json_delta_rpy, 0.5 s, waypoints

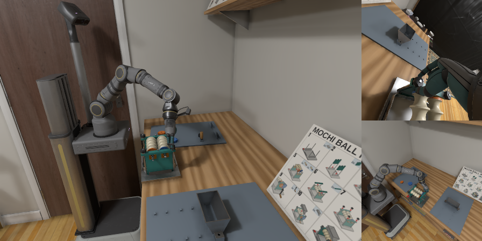R 426 -396 958, 0 0 -100, -27 -96 0, 12, tips 3 23 103, 15 56 106, 6 38 53. Base. Camera 379 -1202 1391, 10 93 -37, 99 -13 -5

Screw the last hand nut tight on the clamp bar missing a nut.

{"arm": {"position": {"x": -0.4, "y": 0.5, "z": -0.2}, "rotation": {"roll": 0.2, "pitch": 0.0, "yaw": -0.1}, "grip": 0.22, "thumb": {"thumb_x": 7.7, "thumb_y": -4.3, "thumb_z": 1.1}, "index": {"index_x": -2.1, "index_y": 4.5, "index_z": 0.0}, "middle": {"middle_x": 0.0, "middle_y": -1.0, "middle_z": 5.0}}, "base": {"forward": -0.1, "left": 0.0, "turn_left": 0.0}}
